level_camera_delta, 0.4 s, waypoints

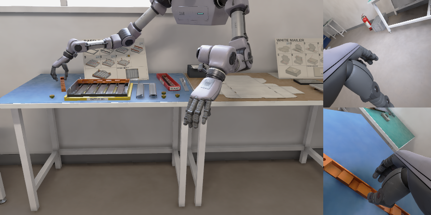R -618 397 1598, 0 100 0, -91 0 -40, 34, tips 15 23 124, 23 71 126, 5 71 126, -13 71 122, -33 72 109. L 128 340 831, 0 100 0, 67 0 74, 96, tips 15 12 123, 26 -105 124, 5 -106 125, -16 -106 122, -40 -102 103. Base. Camera 1225, 0 34 94, 100 -1 0

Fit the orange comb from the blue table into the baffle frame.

R504534499500501500499t500500500i500500500r500500500l500500500 L500500500 B500500500
